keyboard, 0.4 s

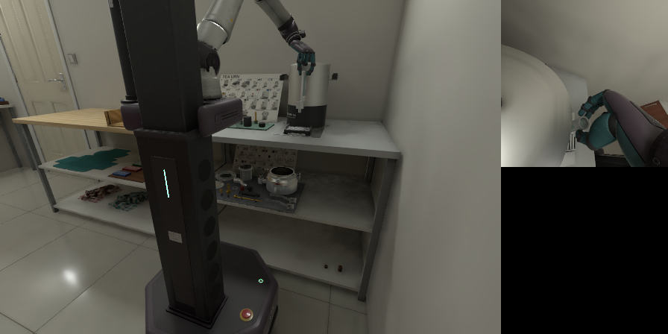R 248 -5 1147, 0 100 1, 68 0 -74, 25, tips 13 26 124, 24 66 126, 7 67 125, -10 40 61, -21 40 55. Base. Camera 1044, -1 37 93, 100 2 0

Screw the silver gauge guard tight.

> q46 x2 thumb 1 2 0 index 0 -1 0 middle 0 -2 0 ring 0 0 3 little 0 -1 2
